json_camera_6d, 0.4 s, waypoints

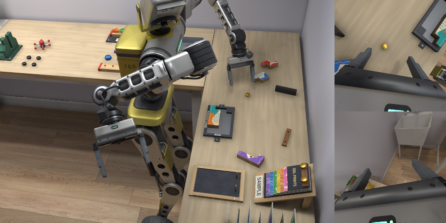R -112 147 1033, 31 90 -30, -95 27 -16, 110. L 353 -144 1809, 16 94 29, -97 20 -11, 95. Base. Camera 1250, -7 -72 -69
{"right": {"position": [-0.112, 0.147, 1.033], "rotation": [0.064, -0.334, -0.941, -0.949, 0.272, -0.161], "gripper": 0.110}, "left": {"position": [0.353, -0.144, 1.809], "rotation": [0.166, 0.264, -0.950, -0.973, 0.200, -0.114], "gripper": 0.095}, "base": [0.000, 0.000, 0.000]}

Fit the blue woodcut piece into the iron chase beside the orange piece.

{"right": {"position": [-0.111, 0.147, 1.033], "rotation": [0.064, -0.334, -0.941, -0.949, 0.272, -0.161], "gripper": 0.110}, "left": {"position": [0.424, -0.198, 1.859], "rotation": [0.350, 0.253, -0.902, -0.907, 0.334, -0.258], "gripper": 0.095}, "base": [0.000, 0.000, 0.000]}
